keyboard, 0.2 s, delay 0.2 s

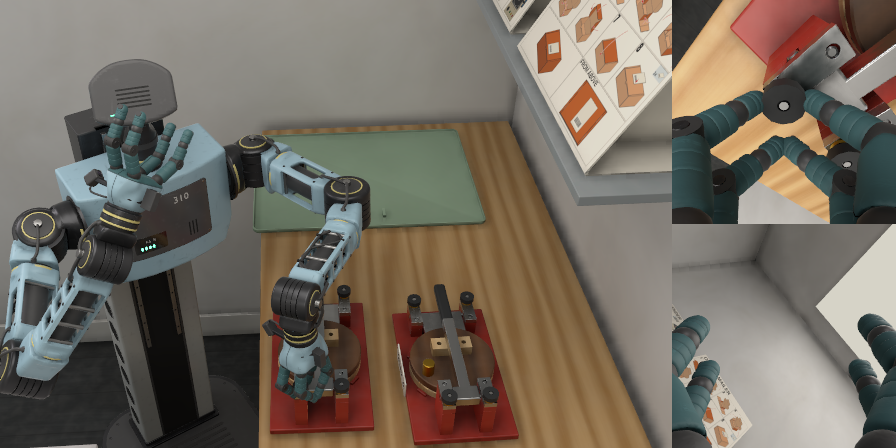R -280 655 1059, 36 -75 55, -42 -66 -63, 99, tips 19 -58 131, 19 58 131, -19 58 131, -19 -58 131. L -56 1162 964, 6 100 -5, 65 0 76, 21, tips 20 18 130, 19 -19 131, -19 -5 130, -19 5 130. Base. Camera 1282, 0 63 78, 100 0 0

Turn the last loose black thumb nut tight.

L> x15 index 0 -1 0
